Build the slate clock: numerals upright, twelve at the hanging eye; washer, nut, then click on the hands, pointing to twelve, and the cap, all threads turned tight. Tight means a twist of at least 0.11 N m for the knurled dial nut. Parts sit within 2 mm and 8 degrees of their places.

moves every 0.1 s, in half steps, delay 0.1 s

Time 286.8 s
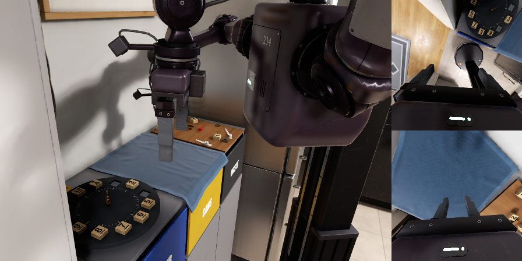C524 R479620509500600500480500598040e544528543 L496559364500600500515500599110e538478302

R599502560500526500500e613486493
R601502559502528500500e609472484
R599500560502528500500
R597500558500528500500
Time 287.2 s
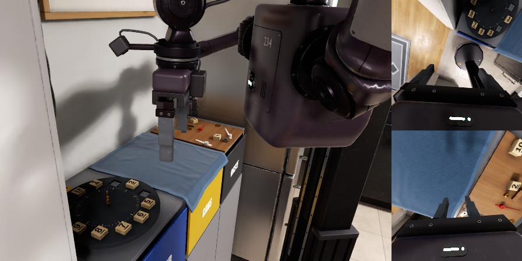C524 R501621523500600500501500600040e570523539 L496558364500600500515500599110e538478302

R599504558500526500500e599486456
R596508554500524500500e582486455
R587510548500524500500e565486459
R570520538500518500500e541484471
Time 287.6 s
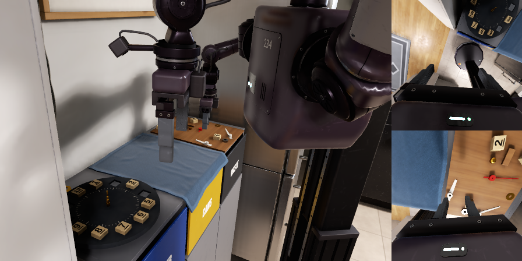C524 R522622536500600500521501598040e589520529 L496558364500600500515500599110e538478302

R551530528502512500500e515478486
R528532516502508500500e498486500
R511530504
R502518500
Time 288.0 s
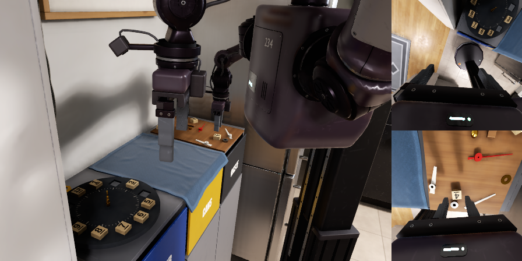C524 R531629542500600500529500596040e590517528 L496558364500600500515500599110e538478302

hold
hold
R503498497
R503500497
